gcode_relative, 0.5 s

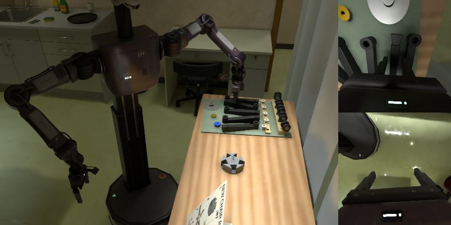R 288 -381 1, 0 0 -100, 87 -50 0, 110. L 82 660 67, 0 1 -100, -69 72 0, 40. Base. Camera 1361 -419 1127, -74 35 -58, 45 89 -4

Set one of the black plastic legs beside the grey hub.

T2 G91 G1 X0.0 Y0.3 Z-33.6 A-0.3 B-0.4 C0.0 S40.1
